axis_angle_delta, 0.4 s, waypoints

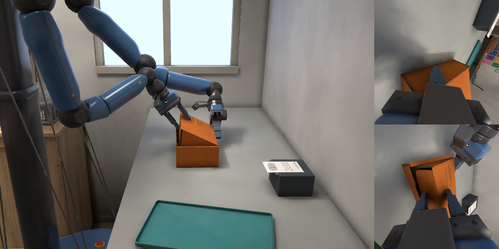R 486 63 130, 60 2 -80, 80 2 60, 47. L 630 91 56, 2 -72 -70, 2 -70 72, 0. Base. Camera 493 -1216 568, 1 94 -33, 100 -1 0

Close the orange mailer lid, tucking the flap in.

right position: -1.4 0.0 -0.4; rotation: -0.03 1.00 -0.01 21.6; gripper: 5.0
left position: 0.0 -0.1 -0.1; rotation: -0.18 0.97 0.18 0.2; gripper: 0.0
base: 0.0 0.0 0.0
